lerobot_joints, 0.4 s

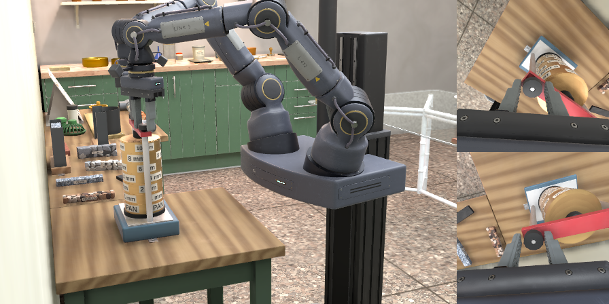R joints 2 29 20 83 -29 78 -136, 503 -185 306, 0 0 -100, 35 94 0, 36. L joints -31 50 1 59 -18 83 56, 535 -33 305, 0 0 -100, 34 -94 0, 36. Torso joints 528. Base. Camera 1042 1254 589, -49 -84 -25, -86 51 -2
{"right_j1.pos": 2.2, "right_j2.pos": 28.6, "right_j3.pos": 19.8, "right_j4.pos": 82.6, "right_j5.pos": -29.3, "right_j6.pos": 77.8, "right_j7.pos": -135.6, "right_grip.pos": 32, "left_j1.pos": -31.2, "left_j2.pos": 50.0, "left_j3.pos": 1.3, "left_j4.pos": 58.7, "left_j5.pos": -18.3, "left_j6.pos": 82.6, "left_j7.pos": 56.4, "left_grip.pos": 33, "t1.pos": 528.1, "forward.pos": 0.0, "left.pos": 0.0, "turn_left.pos": 0.0}

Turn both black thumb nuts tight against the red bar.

{"right_j1.pos": 2.2, "right_j2.pos": 28.6, "right_j3.pos": 19.8, "right_j4.pos": 82.6, "right_j5.pos": -29.3, "right_j6.pos": 77.8, "right_j7.pos": -135.5, "right_grip.pos": 14, "left_j1.pos": -31.1, "left_j2.pos": 50.1, "left_j3.pos": 1.4, "left_j4.pos": 58.4, "left_j5.pos": -18.3, "left_j6.pos": 82.9, "left_j7.pos": 56.2, "left_grip.pos": 14, "t1.pos": 528.1, "forward.pos": 0.0, "left.pos": 0.0, "turn_left.pos": 0.0}
